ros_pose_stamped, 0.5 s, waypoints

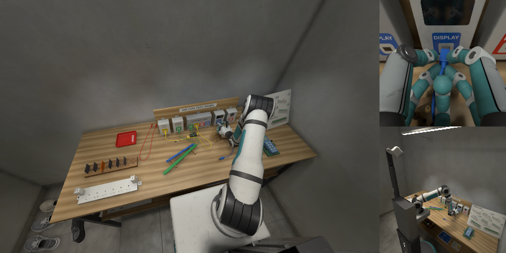R 666 -257 54, 93 -2 -38, -31 -58 -75, 20, tips 0 -24 147, 21 -7 147, 3 8 146, 12 -17 94, -7 -3 146. Base. Head -14 49. Camera 19 166 878, 64 -16 -75, -24 -97 0
pose: {position: {x: 0.6658, y: -0.2566, z: 0.0537}, orientation: {x: -0.735, y: 0.384, z: -0.500, w: 0.250}}
gripper: {position: 0.0200}
thumb: {thumb_x: 0.0000, thumb_y: -0.0243, thumb_z: 0.1468}
index: {index_x: 0.0211, index_y: -0.0066, index_z: 0.1466}
middle: {middle_x: 0.0028, middle_y: 0.0081, middle_z: 0.1463}
ring: {ring_x: 0.0124, ring_y: -0.0171, ring_z: 0.0936}
little: {little_x: -0.0072, little_y: -0.0026, little_z: 0.1459}
base: {forward: 0.0000, left: 0.0000, turn_left: 0.000}
head: {pan: -0.243, tilt: 0.850}

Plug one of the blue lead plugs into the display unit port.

pose: {position: {x: 0.6661, y: -0.2566, z: 0.0543}, orientation: {x: -0.735, y: 0.384, z: -0.501, w: 0.250}}
gripper: {position: 0.0227}
thumb: {thumb_x: 0.0000, thumb_y: -0.0245, thumb_z: 0.1469}
index: {index_x: 0.0212, index_y: -0.0065, index_z: 0.1466}
middle: {middle_x: 0.0016, middle_y: -0.0127, middle_z: 0.1338}
ring: {ring_x: 0.0124, ring_y: -0.0171, ring_z: 0.0933}
little: {little_x: 0.0079, little_y: 0.0038, little_z: 0.1346}
head: {pan: -0.242, tilt: 0.850}
